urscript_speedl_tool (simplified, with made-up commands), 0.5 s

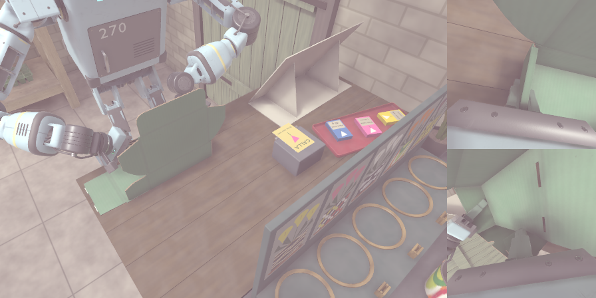R -273 700 646, 55 71 43, -56 70 -44, 0. L -78 716 708, 28 89 -36, -79 0 -61, 9. Base. Camera 736, 0 73 69, 100 0 0

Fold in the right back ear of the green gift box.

right: speedl(in_tool([0.082, 0.114, -0.147, 0.03, 0.18, 0.00]), a=5)
right: rq_move(255)
left: speedl(in_tool([0.000, 0.000, 0.000, 0.00, 0.00, 0.00]), a=5)
left: rq_move(255)
set_base([0.000, 0.000, 0.000])
